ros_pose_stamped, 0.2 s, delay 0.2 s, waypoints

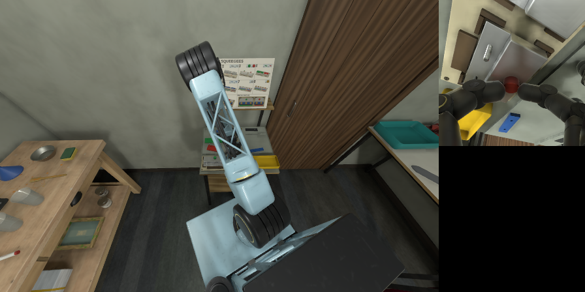R 510 -217 37, 0 -31 -95, 100 3 -1, 14, tips 0 -20 158, 30 95 176, 0 17 159, -30 98 176. Camera 8 171 936, 57 -27 -78, -43 -90 0
pose: {position: {x: 0.5102, y: -0.2166, z: 0.0368}, orientation: {x: 0.686, y: 0.711, z: -0.113, w: 0.111}}
gripper: {position: 0.0140}
thumb: {thumb_x: 0.0000, thumb_y: -0.0203, thumb_z: 0.1575}
index: {index_x: 0.0303, index_y: 0.0947, index_z: 0.1761}
middle: {middle_x: 0.0000, middle_y: 0.0170, middle_z: 0.1592}
ring: {ring_x: -0.0303, ring_y: 0.0980, ring_z: 0.1755}

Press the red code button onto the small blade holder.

pose: {position: {x: 0.5110, y: -0.2170, z: 0.0360}, orientation: {x: 0.681, y: 0.716, z: -0.112, w: 0.110}}
gripper: {position: 0.0212}
thumb: {thumb_x: 0.0000, thumb_y: -0.0239, thumb_z: 0.1573}
index: {index_x: 0.0303, index_y: 0.0997, index_z: 0.1731}
middle: {middle_x: 0.0000, middle_y: 0.0207, middle_z: 0.1589}
ring: {ring_x: -0.0303, ring_y: 0.1030, ring_z: 0.1725}
